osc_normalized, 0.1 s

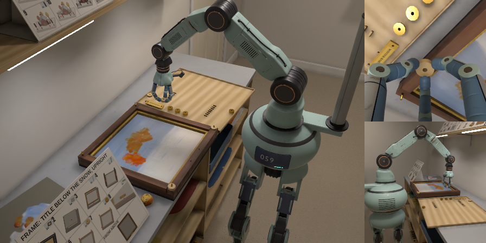R -56 -561 116, 0 1 -100, 99 17 0, 23, tips 0 -19 146, 17 10 146, -17 10 146. Base. Camera 1343 142 1110, -74 -32 -59, -41 91 1

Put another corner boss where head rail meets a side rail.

[0.038, -0.170, 0.003, 0.002, 0.013, 0.113, 0.89, 0.000, 0.000, 0.000, 0.000, 0.000, 0.000, 0.000, 0.000, 0.000, 0.000, 0.000, 0.000]
